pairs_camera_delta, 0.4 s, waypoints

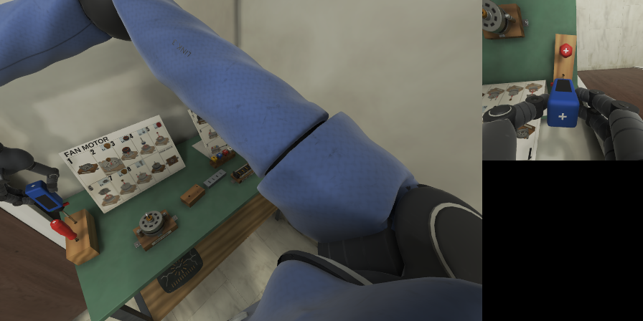R -641 100 608, -4 68 73, -81 41 -43, 35, tips 0 -29 176, 15 29 178, -15 29 178. Base. Camera 757, 0 -73 -69

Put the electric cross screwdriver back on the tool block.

position x=+1 y=+27 z=+25 grip=-15 thumb thumb_x=+0 thumb_y=+30 thumb_z=-12 index index_x=+0 index_y=-26 index_z=-10 middle middle_x=+0 middle_y=-24 middle_z=-8
